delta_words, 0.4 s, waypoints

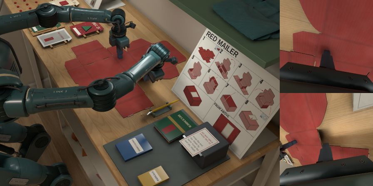R 31 913 1067, -21 90 37, 47 43 -77, 0. L -92 950 1272, 0 100 0, 52 0 -86, 0. Base. Camera 965, 0 68 73, 100 0 0

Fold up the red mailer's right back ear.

R left 21 up 5 away 37 tipaway 5 tipleft 3 L right 1 down 8 near 1 tipaway 0 open 1 B500500500
